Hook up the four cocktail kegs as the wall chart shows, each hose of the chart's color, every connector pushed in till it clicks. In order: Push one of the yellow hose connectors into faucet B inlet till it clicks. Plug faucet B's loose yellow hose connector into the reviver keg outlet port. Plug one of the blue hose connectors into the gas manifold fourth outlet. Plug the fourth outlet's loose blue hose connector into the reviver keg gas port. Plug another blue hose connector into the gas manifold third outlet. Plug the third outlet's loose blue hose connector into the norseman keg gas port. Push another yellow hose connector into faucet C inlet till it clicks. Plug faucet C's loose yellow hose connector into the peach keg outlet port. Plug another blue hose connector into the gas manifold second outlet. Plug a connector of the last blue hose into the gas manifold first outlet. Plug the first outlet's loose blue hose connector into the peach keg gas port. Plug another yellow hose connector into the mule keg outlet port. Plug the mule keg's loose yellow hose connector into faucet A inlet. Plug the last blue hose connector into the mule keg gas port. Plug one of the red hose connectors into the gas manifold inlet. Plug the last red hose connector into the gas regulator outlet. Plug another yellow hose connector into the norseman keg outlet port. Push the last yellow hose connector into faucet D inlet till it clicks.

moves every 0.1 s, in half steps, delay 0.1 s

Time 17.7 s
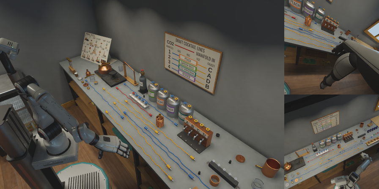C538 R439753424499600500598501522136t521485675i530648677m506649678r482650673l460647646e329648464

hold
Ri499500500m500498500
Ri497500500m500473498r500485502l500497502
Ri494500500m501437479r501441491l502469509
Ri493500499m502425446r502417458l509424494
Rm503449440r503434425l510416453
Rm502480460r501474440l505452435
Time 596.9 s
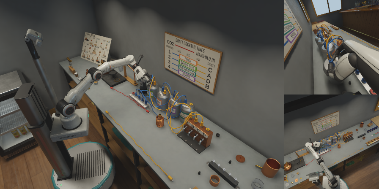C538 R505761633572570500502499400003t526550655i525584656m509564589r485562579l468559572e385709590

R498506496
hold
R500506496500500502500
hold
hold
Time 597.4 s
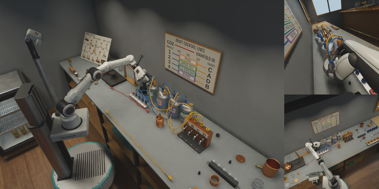C538 R505761633571570501502499400003t526550655i525584656m509564589r485562579l468559572e385708590

R498502496t500519490i503482491
R498498498t500507497i501494497
R498498498496500500500t500499500i500501500
R498496498492500499500t500498500
R502494498t500498500i500502500
R504494496t500498500i500502500
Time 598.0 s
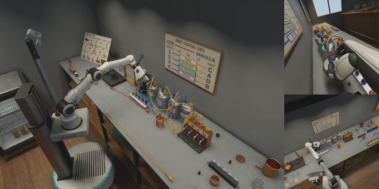C538 R505760633571570498502495400006t526548655i525586656m509564589r485562579l468559572e386710591

R506494495t500497500i499503500
R506494495
Ri500501500m500499504r500499502l500499502
Rt499499500m500498509r501495505l502496504
Rm500498510r500498506l501499506
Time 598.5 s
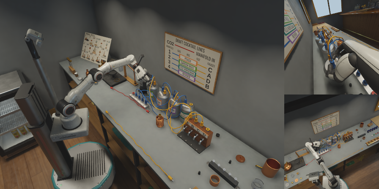C538 R507760633571570498502495400010t526545655i525589656m509562594r486559582l468557574e386711591

Rt499499500m499500509r500497506l502497506
Rt499503500i500498500m499500508r500499510l501499508
Rt499505500i500495500
hold
Rt500499500i501495500
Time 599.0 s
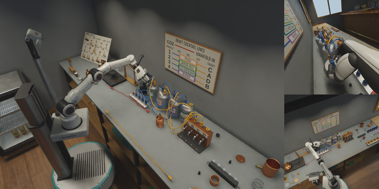C538 R507760633571570498502495400004t525548655i525586657m509561605r486557594l470555584e386711591

Ri500499499
Rt501511495i502489494m500501498r500500498l500500498
Rt502524488i504478487m500500495r500500496l501500496
Rt504531483i506472482r500500496l501501496
R498494496m500500495r500500496l501501496
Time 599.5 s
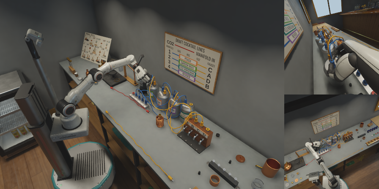C538 R506760633571570498502495400001t525549653i529582655m509561601r486557590l470556581e386712591

Rt505531483i503473482m501500496r500500496l501501496
Rm501500496r500501496
Rm500500496r500501496l500501497
Rm500500496r500501496l500501497
Rm500500496r499501496l500501497
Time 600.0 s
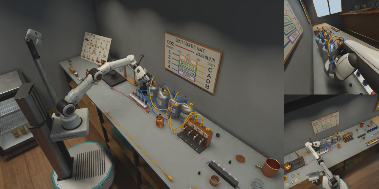C538 R507760633571570498502495400001t524550654i526582655m509562594r486558584l470558575e386711591

R498498496m500501496r499501497l500501497
R498506496
R496516496m500502498r500502498l500501499
R495526494
R495534494
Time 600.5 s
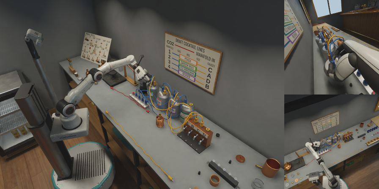C538 R507761633572569498502495400002t526550653i526582655m509564589r486560580l469559572e386711591

R496542496
R496548498
R496546500
hold
hold
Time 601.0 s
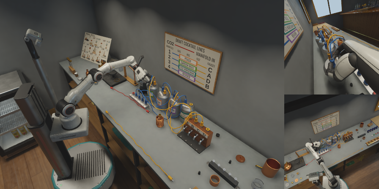C538 R507762633572569498502495400001t530551651i526582654m509564589r486560580l469559572e387712591

R496538496
R496520496
R494504499
R494502499
hold
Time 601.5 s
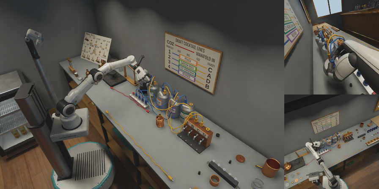C538 R507761633571570498502495400001t529551652i526582655m509564589r486560580l469559572e387712591

hold
hold
R498502496t500515493i503485492
R500498496t501500500i500499500
Rt500499500i500501500
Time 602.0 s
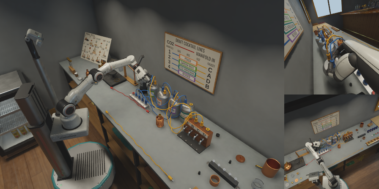C538 R507761633571570498502495400003t529549653i526582656m509564589r486560580l469559572e387713591

Rt500499500i500501500
R493498495t500500499i500502499
R487496495t500500499i500503499
R475492497t497493501i499509500m500499506r500500504l501498504
R461488494t495492502i499509501m500499508r500498505l500498504
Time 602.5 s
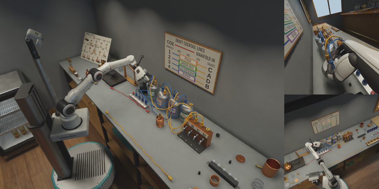C538 R505761633571570498502495400011t529543653i525588655m509563591r486560581l469559573e385709591

R442484484t495493501i499506501m500500508r500496506l501497508
R431486478t497499500m499500508r500498508l500499505
R452490481t499501500m499499507l500500504
Rm500499505r500501505l501500502
Rr500500503l501500502
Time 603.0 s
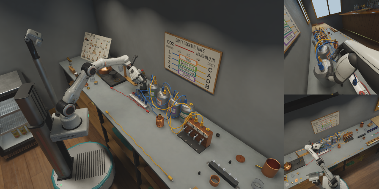C538 R493758630572570499503495400018t524538655i524594656m509562604r486557591l469556582e377695586

Rm500500502l501500502
R500496498t501503500i500498501l500499502
R513492505500500496500t501506498i501495498m500500499r500500499l500499501
R530490513499500494500t500502500i500498500m500501500r500500501l500500501
R538490516501500492500t500505498i501494498m500500499r500501499l501500499
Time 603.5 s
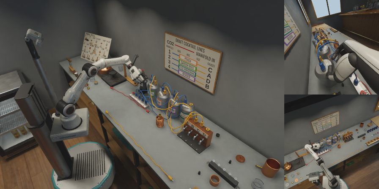C538 R496757632573568498502495400013t525543654i525591655m509562604r486557593l469555584e380699588

R536490514501500492500t501512496i502488496m500500496r500501496l501501497
R533496510501500492500t500498501i499502501m500500501r500500501l500500501
R531504507499500494500
R527514503500498496500
R520516500
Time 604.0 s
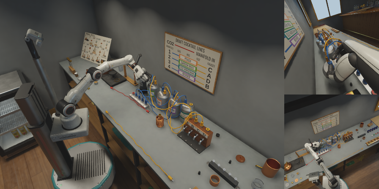C538 R506758635576565498501494400014t524542655i524592657m509562605r486557594l469555585e385710592

R510510497
hold
hold
Rt500504500i500497500
Rt500506500i501495500
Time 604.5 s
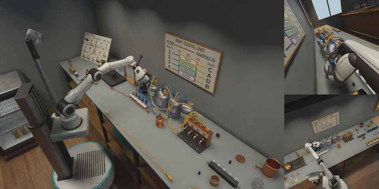C538 R507760635576564498502495400013t524542655i524592657m509562605r486557594l469555585e385712592

R500498498i501495500
Ri501495500
Rt500501500i500495500
Rt500502500i500499500
Rt500503500i500501499
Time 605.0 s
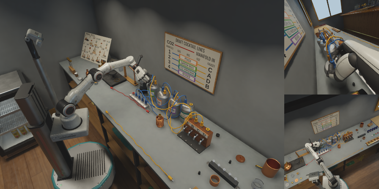C538 R507760635576564498502495400005t524548655i525586657m509562605r486557594l469555585e386712592

Rt500499500i500498499
Rt501510495i502486494m500500498r500500497l501500498
Rt503522488i505475487m500499495r500500496l501501496
Rt505531482i507470481r500500496
Ri506472482m500500495r500500496l501501496
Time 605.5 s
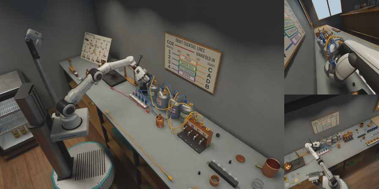C538 R508760635576564498502495400001t524550653i526582656m509561601r486557590l470556581e386712592

Ri506471482m500500495r499500496l501501497
Rt504528485i506473483m500500496r499500496l501501497
Rt504524488i505476486m500500496r500501496l500501497
Rt503520491i504479489m500500496r500501496l500501497
R498498496t502516493i503483492m500500496r500501496l500501497
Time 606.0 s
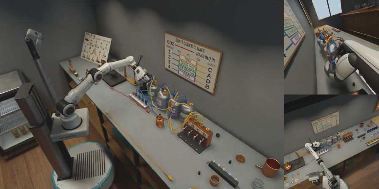C538 R508760635576564498502495400000t524550653i526582656m509561594r486558584l470558576e386712592

R498508498t502513494i503486493m500500496r500501496l500501497
R498518498m500501496r500501496l500501497
R498530496t502515494i503484492m500502498r499502498
R498538496t502518492i503482490m500502499r499502499
R498546498t502521490i504479488r499502499
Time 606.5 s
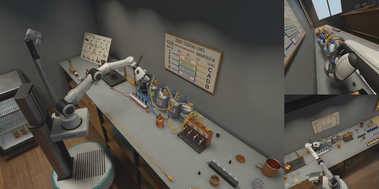C538 R508762635577564499502495400001t527550653i526582655m509563589r486560579l469560572e386712592

R496546500t501524489i504476487m500501500
R496544500t501527487i505474485
R492528501t501529484i506473483r500501500
Ri505472483
R492524497
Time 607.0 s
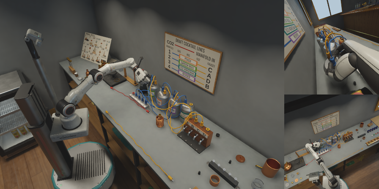C538 R509764635577564499502495400000t529552652i527581654m509564589r486561579l469560572e387714592

R492506497
R490488499
R490484499
hold
hold
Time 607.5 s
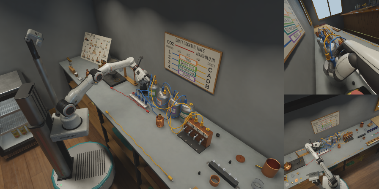C538 R507763635576565498502494400000t527552653i526581655m509564589r486561579l469560572e386713592

hold
hold
R498494498t501515493i503485492
R498498498t501500500i500499500
Rt500499500i499500500
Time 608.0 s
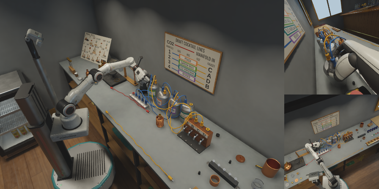C538 R507763635576564498502495400000t527551653i527582656m509564589r486561579l469560572e386713593

R496498498t500498500i499501499
R494498499t500498500i500501499
R486498500t500498499i500502499
R474494499t499491501i499509500m500498506r500498505l501498504
R460488499t498487502i499512500m500497510l500498504
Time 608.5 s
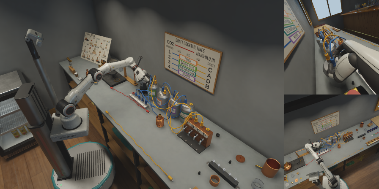C538 R505763635576564498502495400008t526546653i525588656m509563591r486560581l469559573e384710592

R439484493t498492502i499510500m500498511r500496506l501497508
R428484488i499503500m500500509r500498507l500499505
R449488490t499501500i500498500m500501506r500499506l500500504
R477494496r500501505l501500502
R500502496r500500503l501500502
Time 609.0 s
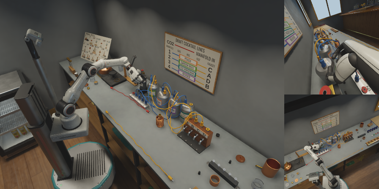C538 R492760634577564499503495400018t525539655i524595656m509562604r486557591l469557581e377697589

Rm500500501r500500503l501500502
Rl500500502
Rl500499502
R510496499
R530496503t500506498i501494498m500500498r500500498l501500499
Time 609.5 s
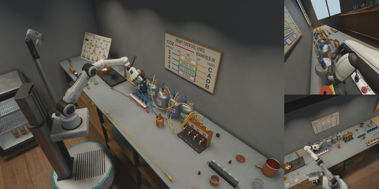C538 R493760634576564498502495400018t525539655i525594656m509562605r486557594l469556584e378699589

R543498505t500502500i500499500m499500500r499500500l501500500
R543500503t500506499i500495499m500500499r500500499l501500499
R536498500t501513495i502488495m500500496r500501496l500500497
R532498496t500500499i500499500m500500501r500500501l500500501
R520500498t500493502i499505503r500500502
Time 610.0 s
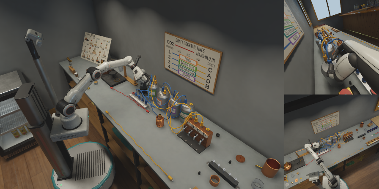C538 R504760635576565498502495400002t525550651i526585653m509562602r486557591l470556582e384709592

Rt499491504i498508504
R502498498
Rt500499500i500501500
hold
Rt500501500
Rt500504500i500497500
Rt500505500i500495500
